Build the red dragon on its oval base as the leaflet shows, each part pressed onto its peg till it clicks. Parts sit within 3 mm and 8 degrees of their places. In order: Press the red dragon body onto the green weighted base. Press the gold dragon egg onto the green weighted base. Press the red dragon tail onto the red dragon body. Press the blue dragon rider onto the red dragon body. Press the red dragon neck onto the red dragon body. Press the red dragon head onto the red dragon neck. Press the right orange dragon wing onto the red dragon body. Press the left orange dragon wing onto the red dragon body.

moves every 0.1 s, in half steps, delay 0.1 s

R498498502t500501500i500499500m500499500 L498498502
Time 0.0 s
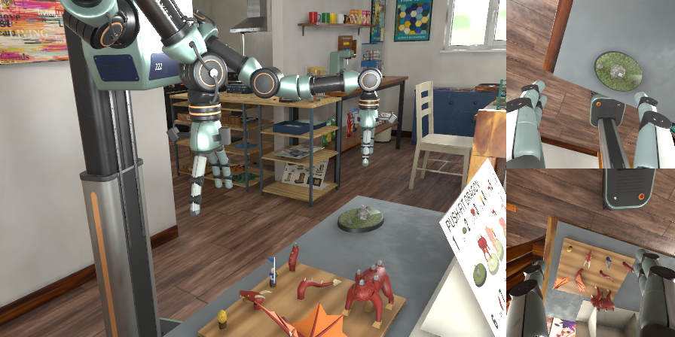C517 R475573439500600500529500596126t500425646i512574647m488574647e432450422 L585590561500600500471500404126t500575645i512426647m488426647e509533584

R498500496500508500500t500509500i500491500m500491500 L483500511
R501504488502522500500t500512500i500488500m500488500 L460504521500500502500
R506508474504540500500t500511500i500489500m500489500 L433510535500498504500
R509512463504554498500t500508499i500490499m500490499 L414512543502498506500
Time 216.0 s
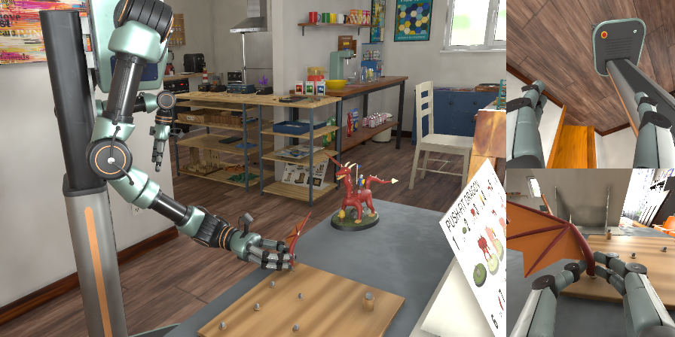C517 R515627467587511452452495412007t500487645i512511647m488512646e413563476 L407606611479597490524495403126t500575645i512426647m488426647e343550594

R498496500
R498490500
R498484500
R498486500
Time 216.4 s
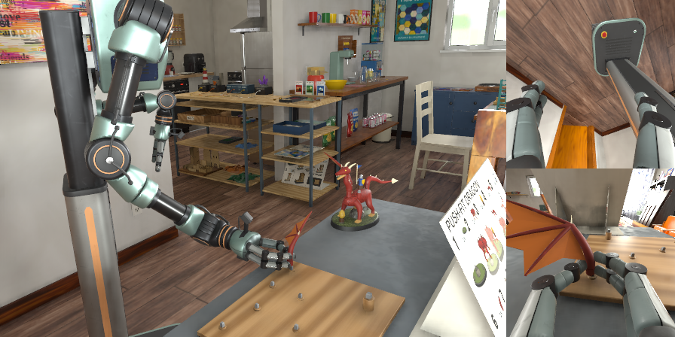C517 R515625467587511452452495412007t500487645i512511647m488512646e412562475 L407605611479597490524495403126t500575645i512426647m488426647e343550594

R500492500
hold
hold
hold
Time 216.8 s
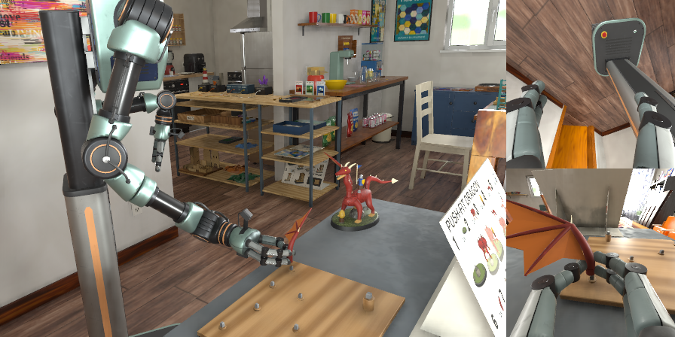C517 R515624467587511452452495412007t500487645i512511647m488512646e411562475 L407605611479597490524495403126t500575645i512426647m488426647e343550594

hold
R504504496
R508508495
R506510495502502500500
R502510498
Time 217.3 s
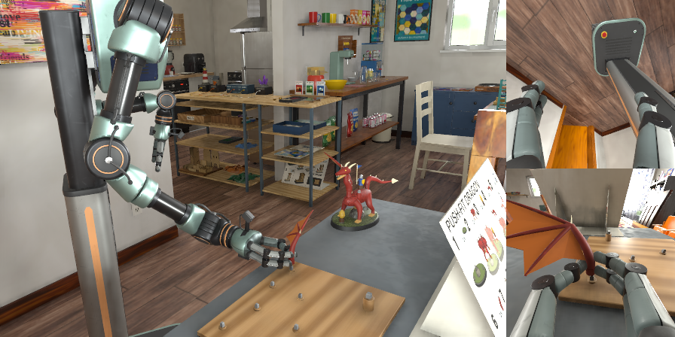C517 R516626466587512451451496413007t500487645i512511647m488512646e413562475 L407605611479597490524495403126t500575645i512426647m488426647e343550594

R500508500500500500500
R500506500
R500508500
R498510500
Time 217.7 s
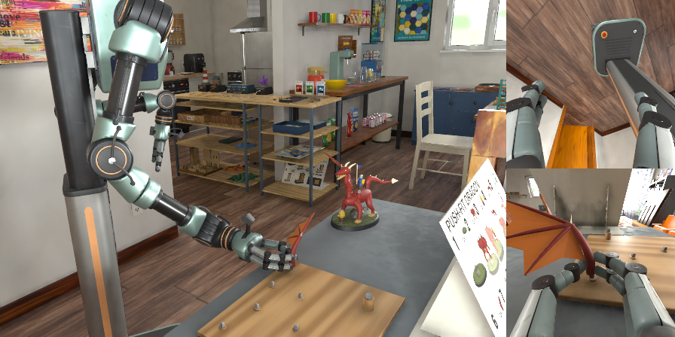C517 R516627466587511451451496413007t500487645i512511647m488512646e414563476 L407605611479597490524495403126t500575645i512426647m488426647e343550594

hold
hold
hold
R498506500
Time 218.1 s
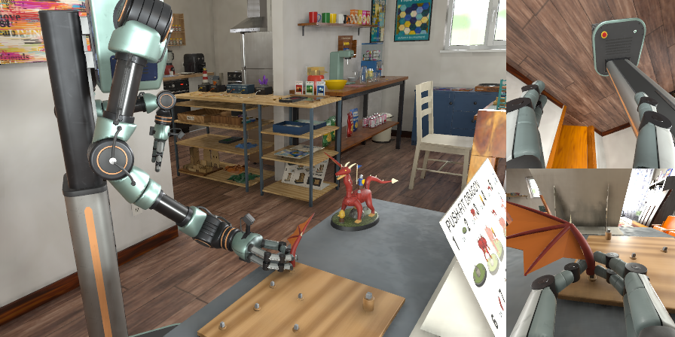C517 R516627466587510451451496413007t500487645i512511647m488512646e415563476 L407606611479597490524495403126t500575645i512426647m488426647e343550594

R496504502
hold
R496504500
R496504498
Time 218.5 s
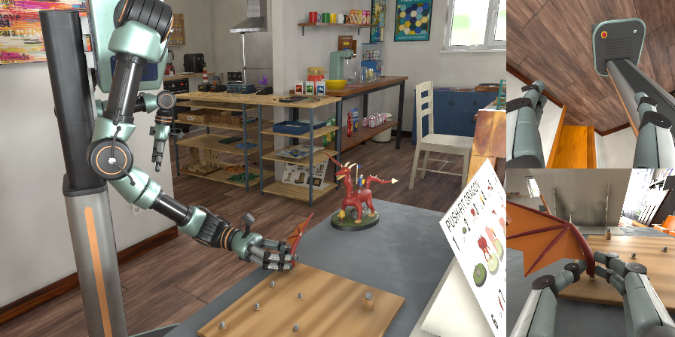C517 R516627467587511451451496413007t500487645i512511647m488512646e414563476 L407606611479597490524495403126t500575645i512426647m488426647e343550594

R498504496
hold
R498504496
hold
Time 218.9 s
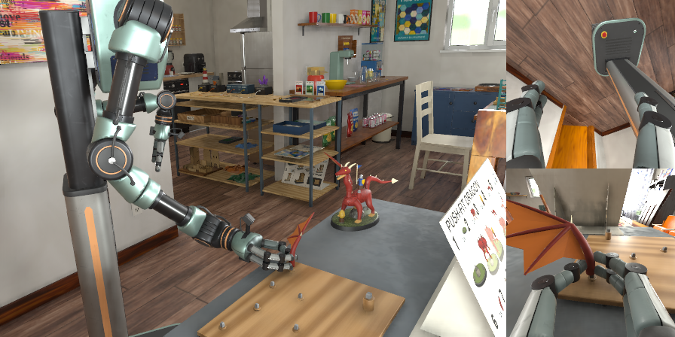C517 R516627466587511451451496413007t500487645i512511647m488512646e414563475 L407606611479597490524495403126t500575645i512426647m488426647e343550594

hold
hold
R500504498t500520490
hold
R502504498
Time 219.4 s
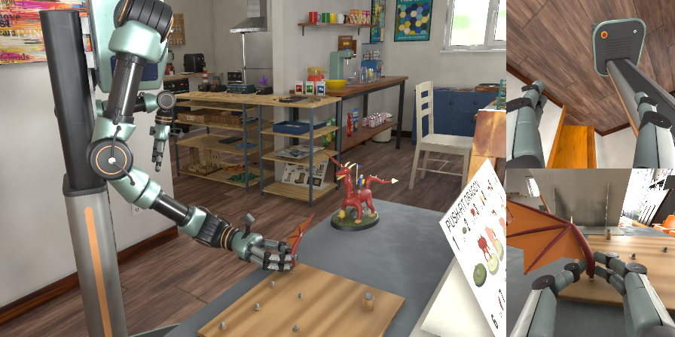C517 R516627466587511451451496413007t500487645i512511647m488512646e414563475 L407606611479597490524495403126t500575645i512426647m488426647e343550594

hold
R502504500
hold
hold
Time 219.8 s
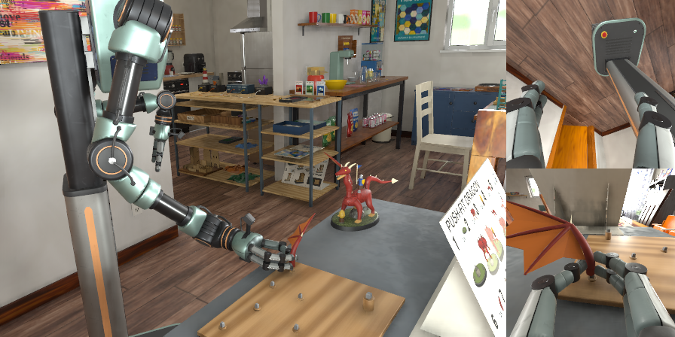C517 R516627466587511451451496413007t500487645i512511647m488512646e414563476 L407606611479597490524495403126t500575645i512426647m488426647e343550594

R500504502
hold
R500504502
R498504502
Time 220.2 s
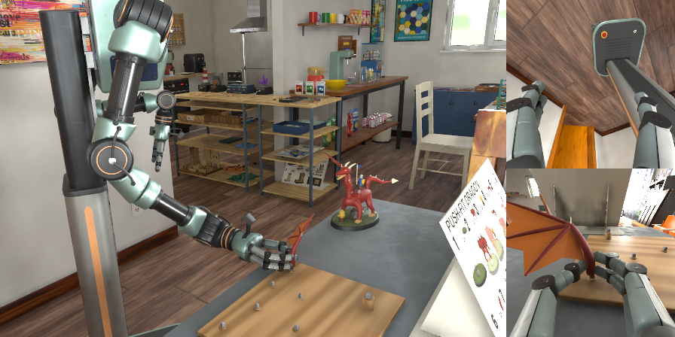C517 R516627466587511451451496413007t500487645i512511647m488512646e414563476 L407605611479597490524495403126t500575645i512426647m488426647e343550594

R496504502
hold
R496504500
hold
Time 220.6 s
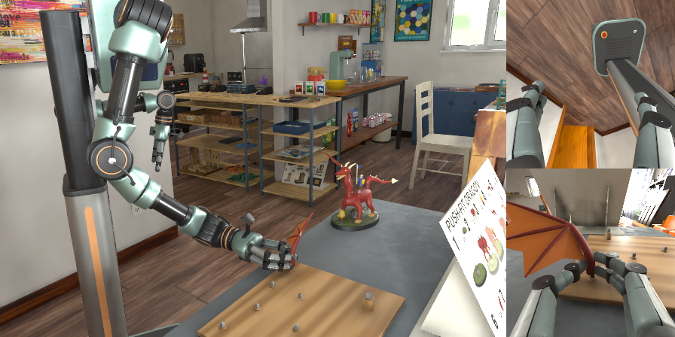C517 R516627467587511451451496413007t500487645i512511647m488512646e414563476 L407605611479597490524495403126t500575645i512426647m488426647e343550594

hold
R498496500
R498490500
R498484500
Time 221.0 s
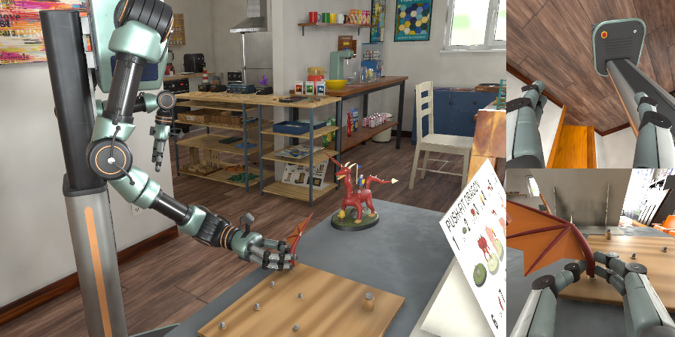C517 R515626467587512451451496413007t500487645i512511647m488512646e413562475 L407606611479597490524495403126t500575645i512426647m488426647e343550594

R500486500
R500492500
hold
hold
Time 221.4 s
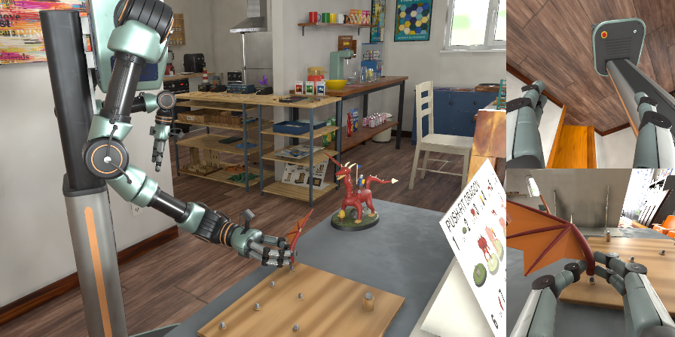C517 R515624467587512451451496413007t500487645i512511647m488512646e412562475 L407605611479597490524495403126t500575645i512426647m488426647e343550594

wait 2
R498502498
R498508498
R498510498
R500510500
R500508500
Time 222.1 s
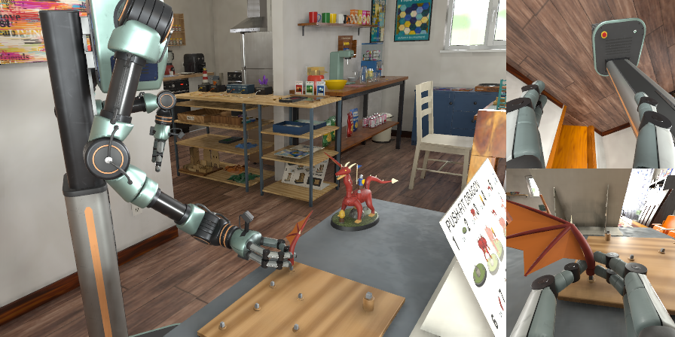C517 R515626466587511451451496413007t500487645i512511647m488512646e413562475 L407605611479597490524495403126t500575645i512426647m488426647e343550594

R500508500
R500508500
R500508500
R500508500
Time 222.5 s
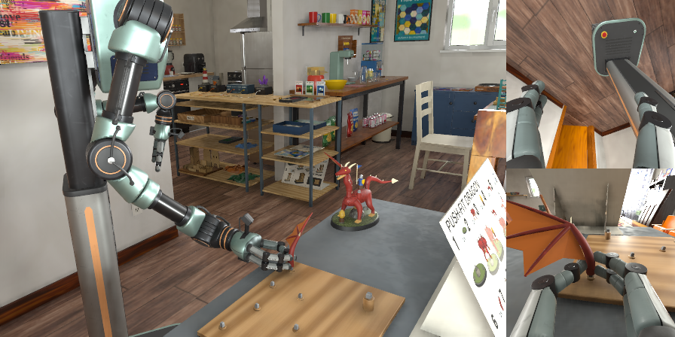C517 R515627466587511451451496413007t500487645i512511647m488512646e414563476 L407605611479597490524495403126t500575645i512426647m488426647e343550594

hold
hold
R498506500
R498504502
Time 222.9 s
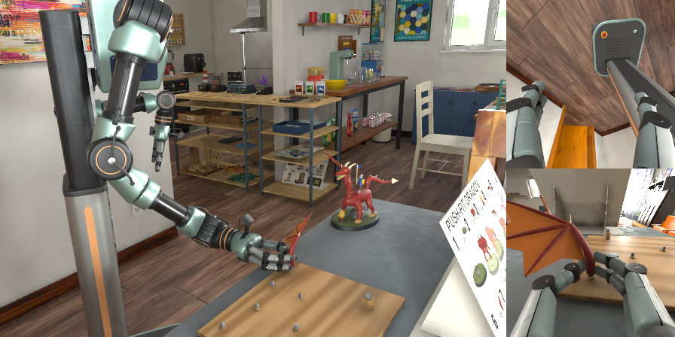C517 R515627466587511451451496413007t500487645i512511647m488512646e414563476 L407606611479597490524495403126t500575645i512426647m488426647e343550594

R498504500
hold
R498504498
R498504496
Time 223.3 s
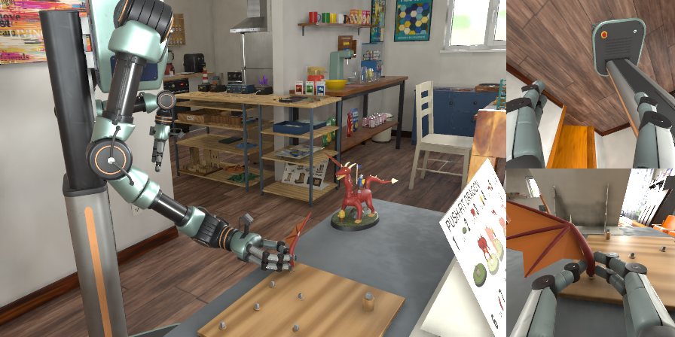C517 R515627466587511451451496413007t500487645i512511647m488512646e414563476 L407606611479597490524495403126t500575645i512426647m488426647e343550594

hold
R500504496
hold
hold
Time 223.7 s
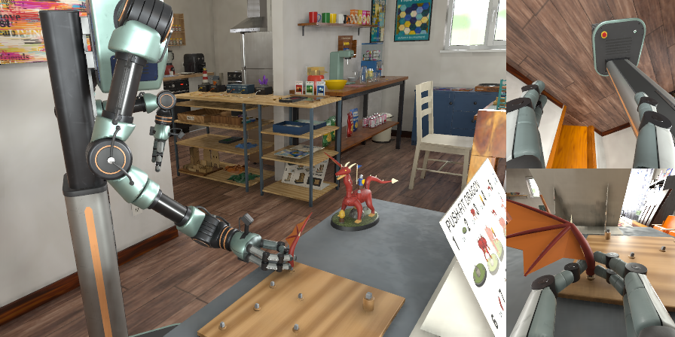C517 R515627466587511451451496413007t500487645i512511647m488512646e414562475 L407606611479597490524495403126t500575645i512426647m488426647e343550594

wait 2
R502504498
hold
R502504498
R502504500
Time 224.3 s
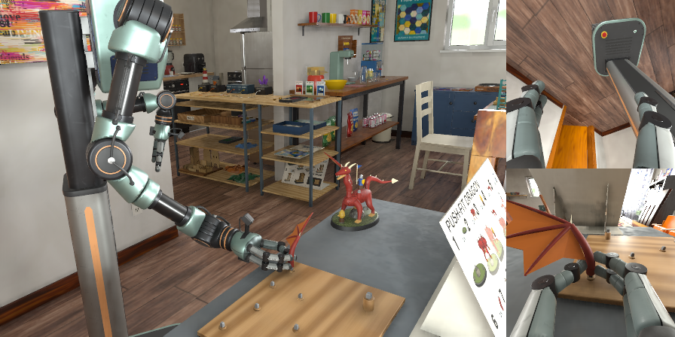C517 R515627466587511451451496413007t500487645i512511647m488512646e414563476 L407606611479597490524495403126t500575645i512426647m488426647e343550594

hold
R502504500
hold
hold
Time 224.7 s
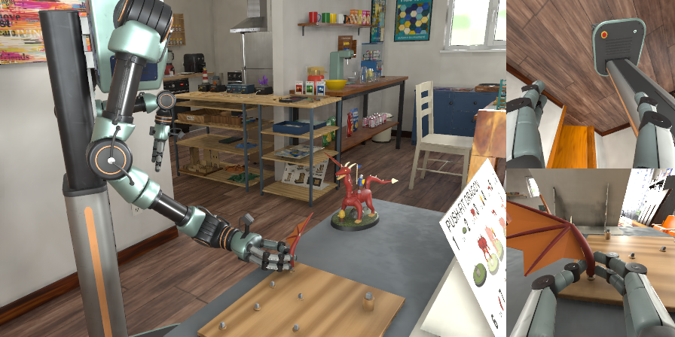C517 R515627466587511451451496413007t500487645i512511647m488512646e414563476 L407606611479597490524495403126t500575645i512426647m488426647e343550594

hold
R500502504
R498500504
R498498504
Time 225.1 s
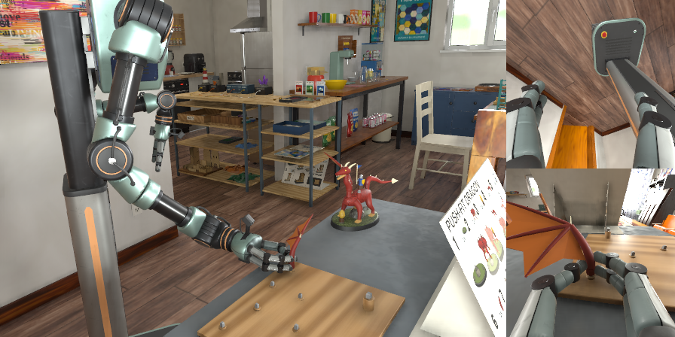C517 R515627466587511451451496413007t500487645i512511647m488512646e414563476 L407605610479597490524495403126t500575645i512426647m488426647e343550594

R496498502
hold
hold
R496502500
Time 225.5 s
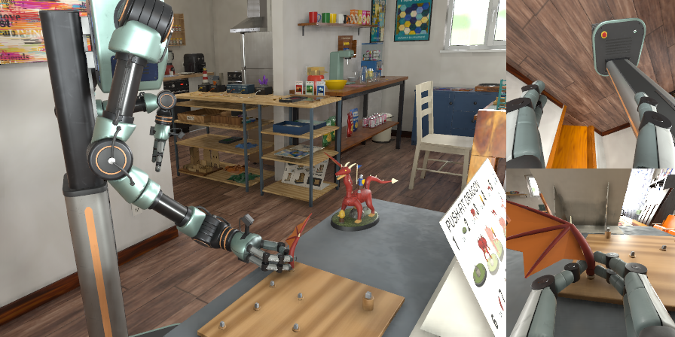C517 R515627466587512451451496413007t500487645i512511647m488512646e414563476 L407605611479597490524495403126t500575645i512426647m488426647e343550594

R496504500
R498504502
hold
hold
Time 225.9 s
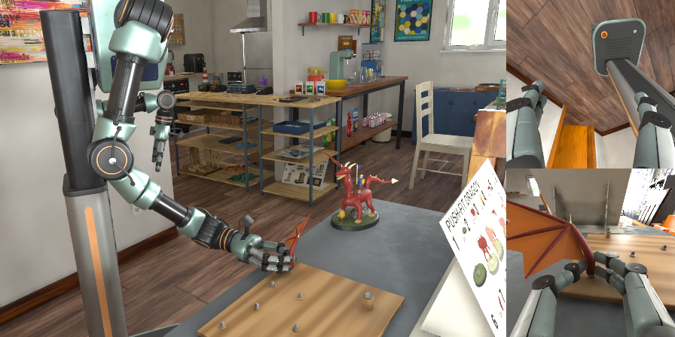C517 R515628467587511451451496413007t500487645i512511647m488512646e414563476 L407605611479597490524495403126t500575645i512426647m488426647e343550594

hold
R498504500
R498506500
hold
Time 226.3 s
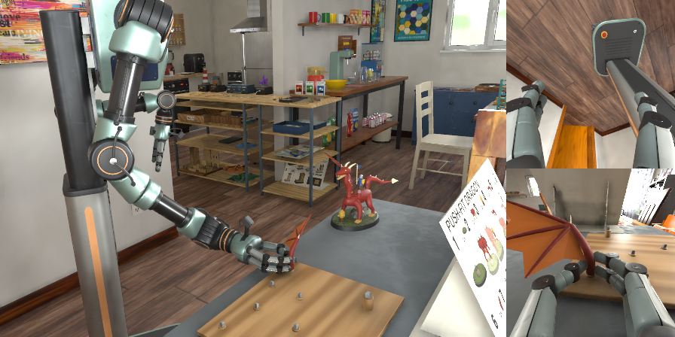C517 R515629466587511451451496413007t500487645i512511647m488512646e415563476 L407605611479597490524495403126t500575645i512426647m488426647e343550594

hold
Rt500515493i500488495m500488495
Rt500505498i500496499m500496499
Rt500499500i500501500m500501500
Rt500498500i500502500m500502500
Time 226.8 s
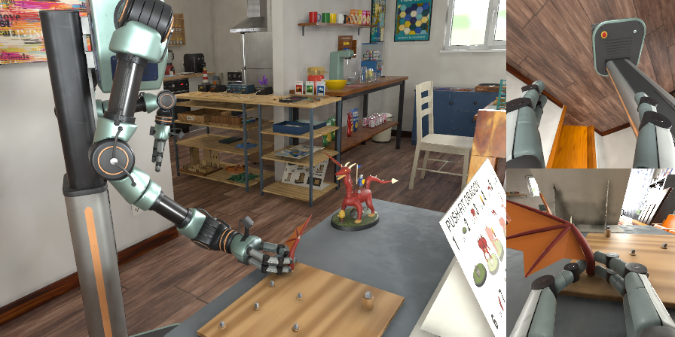C517 R515629466587511451451496413009t500486645i512512647m488513647e415563476 L407605611479597490524495403126t500575645i512426647m488426647e343550594

Rt500497500i500503500m500503500
Rt500496500i500504500m500504500
R500500500t500496500i500505500
Rm500503500
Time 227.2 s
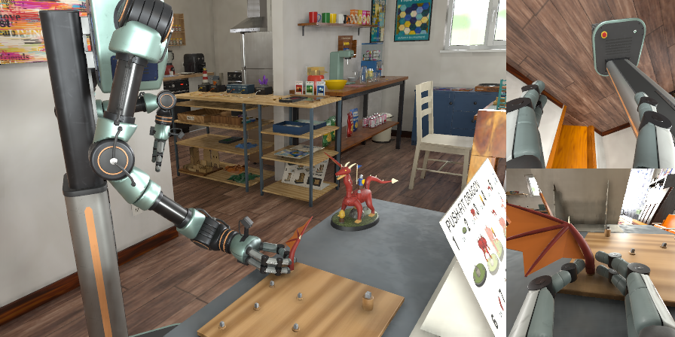C517 R515629467587512451451496413018t500482646i512516647m488517647e415563477 L407605611479597490524495403126t500575645i512426647m488426647e343550594

Rt500499500
hold
R498498502
R487494511
R474492518
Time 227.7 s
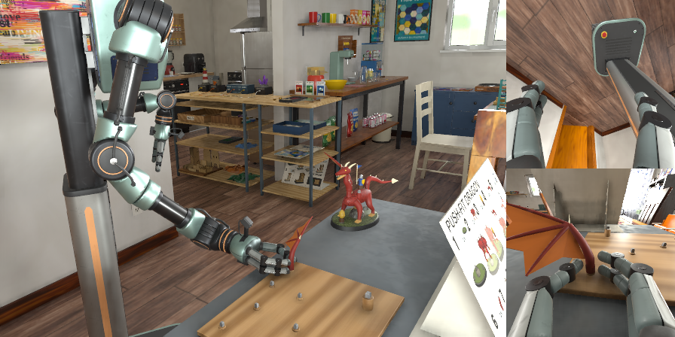C517 R514629467587512451451496413021t500481646i512518647m488518647e414563477 L407605611479597490524495403126t500575645i512426647m488426647e343550594

R466490523
R466484523
R472468518
R483452509502502498500
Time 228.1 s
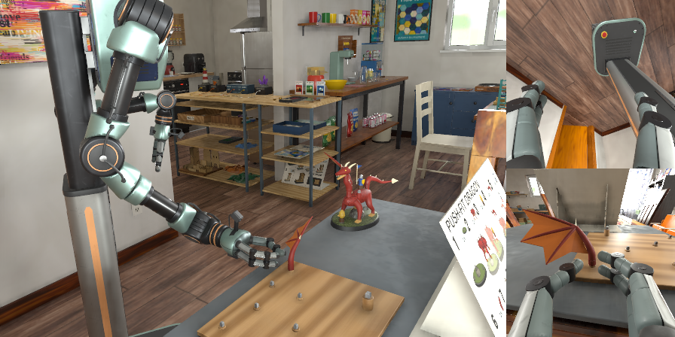C517 R507625472586512451451496413021t500481646i512519647m488518647e406560480 L407606611479597490524495403126t500575645i512426647m488426647e343550594

R499452488515510493500
R511462465529520486500
R516472447544530479500
R519480439552536476500
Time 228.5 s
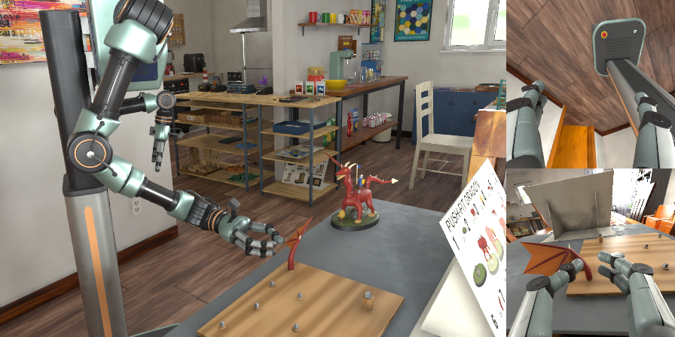C517 R508616466580515443441517421021t500481646i512519647m488518647e403558476 L407606611479597490524495403126t500575645i512426647m488426647e343550594

R519484439554540474500
R517488443552542474500
R514488447550542472500
R512488449548544472500
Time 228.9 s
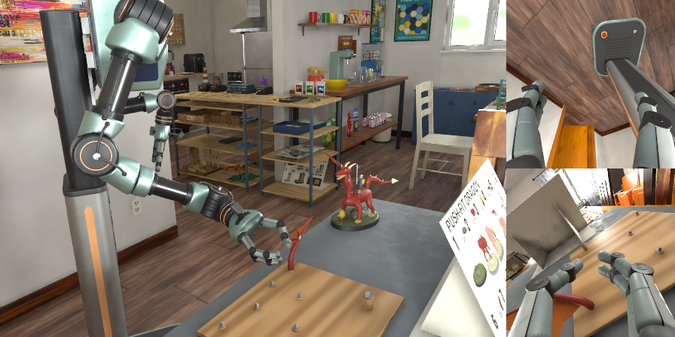C517 R511614453565526428430556456021t500481646i512519647m488518647e410559468 L407605611479597490524495403126t500575645i512426647m488426647e343550594

R510488453548548472500
R510488457548550472500
R509486463546550472500
R507488468542550473500
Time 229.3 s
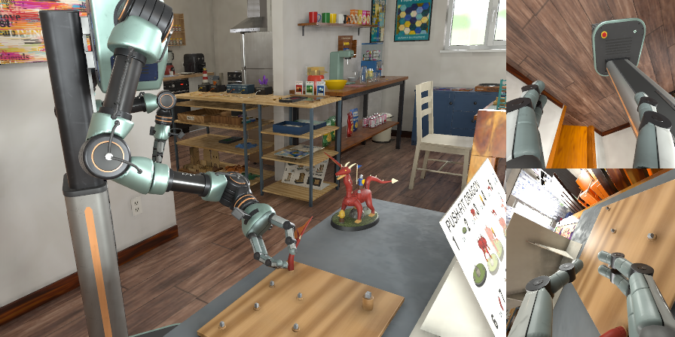C517 R512612443545541420438578506021t500481646i512519647m488518647e420558458 L407605611479597490524495403126t500575645i512426647m488426647e343550594

R506488474540554473500
R506486478540556473500
R505486486540556475500
R505486492538558477500
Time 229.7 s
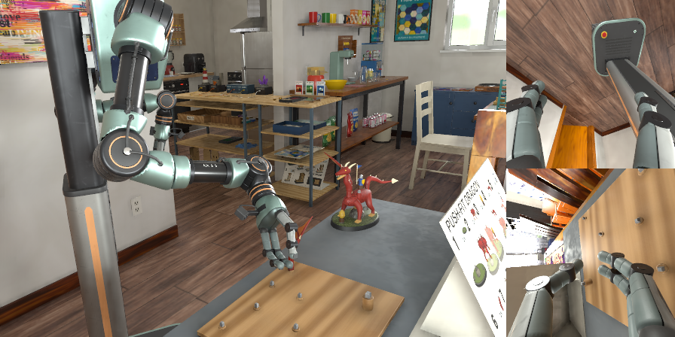C517 R513610438523558422466580549021t500481646i512519647m488518647e432555448 L407605611479597490524495403126t500575645i512426647m488426647e343550594

R506486498536562477500
R506486504534562481500
R505486510532562483500
R507486517529564484500
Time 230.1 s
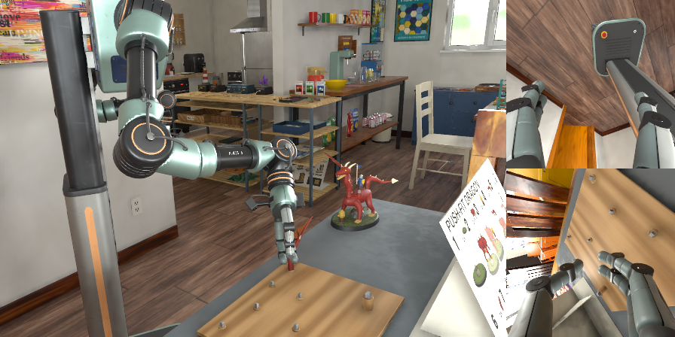C517 R514607439500575434507566575021t500481646i512519647m488518647e446548439 L407605610479597490524495403126t500575645i512426647m488426647e343550594

R508486525529566486500
R510486531529568488500
R513488535529568492500
R515486539528568496500
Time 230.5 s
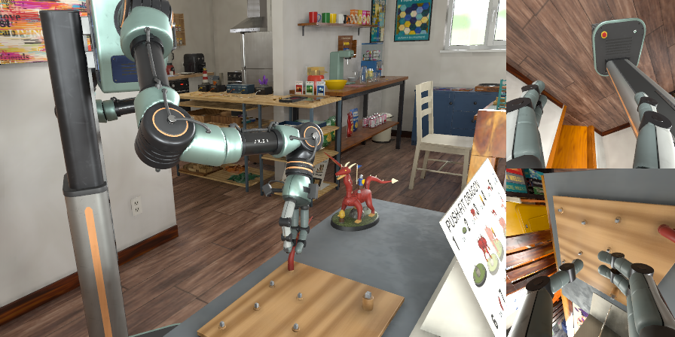C517 R516605445479587456550548572021t500481646i512519647m488518647e458542436 L407605610479597490524495403126t500575645i512426647m488426647e343550594

R516484545526570500500
R518486550526570504500
R522486554525570508500
R522488554525566512500
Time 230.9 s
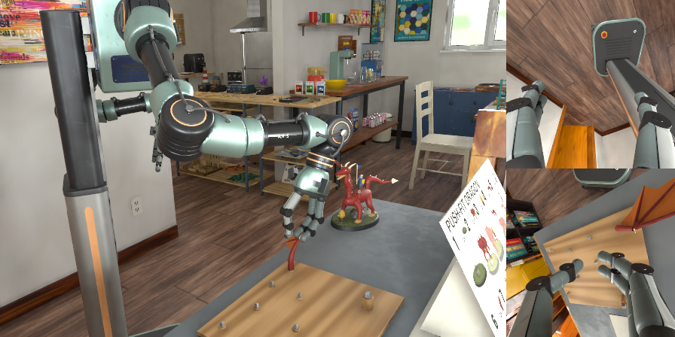C517 R520602456462592489580539545021t500481646i512519647m488518647e467540437 L407605610479597490524495403126t500575645i512426647m488426647e343550594

R522490552525562518500
R520498548522556520500
R517516538517544517500
R510532523511526511500
